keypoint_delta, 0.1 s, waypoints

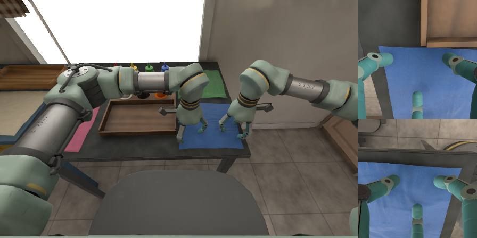R 215 476 343, -1 100 0, -45 0 -89, 56, tips 0 -38 148, 31 19 149, -30 17 148. L 34 477 334, 0 100 0, -52 0 86, 81, tips 0 49 146, 42 -24 147, -42 -24 147. Base. Head 0 50. Camera 510, 0 77 64, 100 0 0

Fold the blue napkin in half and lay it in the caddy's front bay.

R500497507504500526494499472t500489498i512507498m486508498 L500497497496500503504500498t500501500i502499500m498499500 B501500500 E497499
